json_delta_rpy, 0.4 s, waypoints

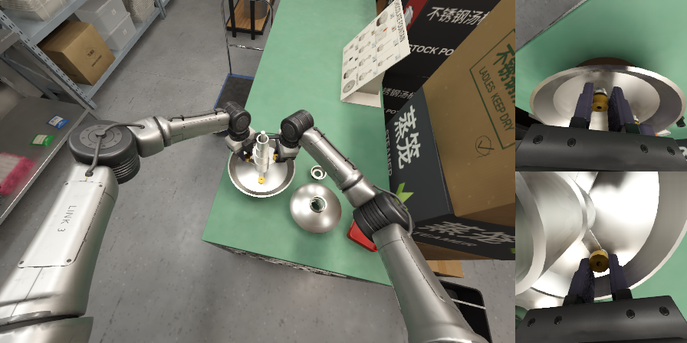R 588 -57 90, -4 19 -98, 98 21 0, 22. L 591 73 91, -14 -13 -98, 68 -73 0, 23. Base. Camera 221 4 716, 43 3 -90, 6 -100 0

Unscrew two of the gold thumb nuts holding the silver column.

{"right": {"position": {"x": 8.5, "y": 7.2, "z": 0.1}, "rotation": {"roll": -0.2, "pitch": -0.4, "yaw": 50.5}, "grip": 0.00}, "left": {"position": {"x": -10.5, "y": 4.4, "z": 0.0}, "rotation": {"roll": -0.2, "pitch": 0.5, "yaw": 50.6}, "grip": 0.00}, "base": {"forward": 0.0, "left": -0.1, "turn_left": 0.0}}
